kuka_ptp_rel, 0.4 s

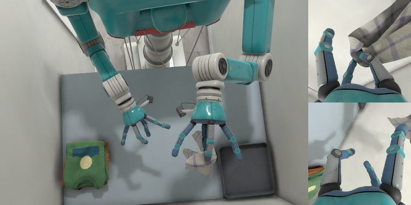R joints 4 4 -18 124 5 -59 25, 485 -127 1030, 86 34 -38, 48 -25 84, 34, tips 0 -24 123, 91 0 113, 0 24 123, -96 0 108. L joints 57 10 -33 115 -13 -81 42, 547 17 1327, 98 -22 0, 0 1 -100, 0, tips 0 3 125, 75 0 122, 0 -9 125, -76 0 122. Torso joints 553. Base. Camera 482 -100 1932, -13 2 -99, 16 99 0

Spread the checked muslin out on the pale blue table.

R: PTP_REL {A1 -1.43, A2 -4.16, A3 1.75, A4 -1.45, A5 5.31, A6 4.11, A7 4.70}
R: GRIP(34.7)
